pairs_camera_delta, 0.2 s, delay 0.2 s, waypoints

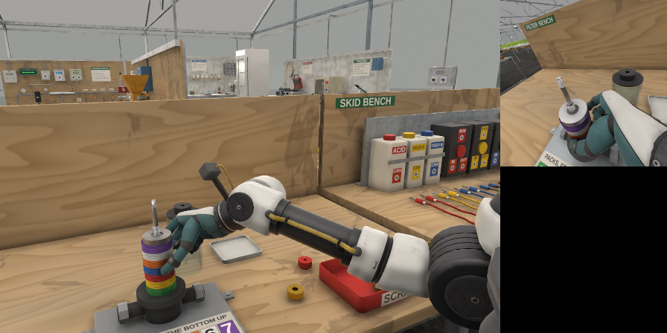R -164 170 632, -63 75 -19, -50 -20 84, 38, tips 16 10 125, 15 81 126, 6 45 63, -10 43 56, -22 42 51. Base. Camera 413, -1 -97 -24

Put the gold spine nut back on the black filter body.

position x=+2 y=-1 z=+0 rotation rx=+0.0 ry=+0.1 rz=-0.1 grip=+16 thumb thumb_x=+0 thumb_y=-11 thumb_z=+0 index index_x=+0 index_y=+14 index_z=+0 middle middle_x=+0 middle_y=-1 middle_z=+10 ring ring_x=+0 ring_y=-2 ring_z=+7 little little_x=+1 little_y=-2 little_z=+6 | base forward=+1 left=+0 turn_left=+0.0
